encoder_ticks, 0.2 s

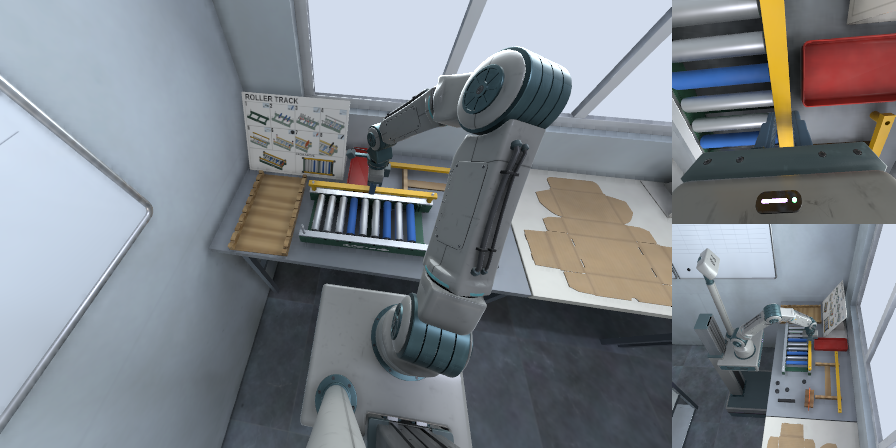R joints 10 39 30 106 -28 42 -55, 546 104 101, 0 0 -100, 100 1 0, 21. Torso joints 555. Base. Camera -9 160 731, 52 7 -85, 14 -99 0
2165,2487,2385,3260,1733,2527,1417,21,555,0,0,2048

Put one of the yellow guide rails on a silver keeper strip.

2160,2495,2379,3261,1728,2517,1421,0,555,0,0,2048
